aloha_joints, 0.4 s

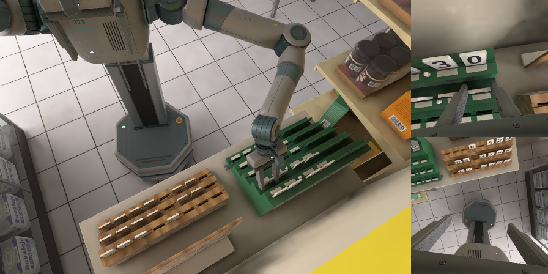R joints 133 10 -80 101 -44 96 -82, 359 53 643, 0 0 -100, 0 -100 0, 128. L joints 67 70 -75 104 59 -71 59, 640 514 215, 41 15 -90, 35 -94 0, 52. Torso joints 828. Base. Camera 867 236 1150, -42 7 -90, 14 99 1
[1.164, 1.225, -1.303, 1.823, 1.027, -1.235, 1.023, 0.40, 2.329, 0.173, -1.392, 1.763, -0.774, 1.682, -1.434, 1.00, 0.828, 0.000, 0.000, 0.000]

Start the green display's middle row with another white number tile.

[1.189, 1.239, -1.292, 1.855, 1.047, -1.272, 1.025, 0.40, 2.329, 0.174, -1.392, 1.765, -0.774, 1.681, -1.433, 1.00, 0.829, 0.000, 0.000, 0.000]
